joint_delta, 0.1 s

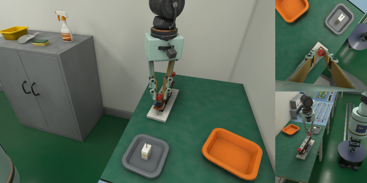R joints 52 39 110 0 31 103, 479 -573 135, 0 0 -100, -42 91 -1, 30. Torso joints 148. Base. Camera -114 -667 543, 79 25 -56, 30 -95 0

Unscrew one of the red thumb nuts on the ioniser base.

R500501496500507302470 B500500500
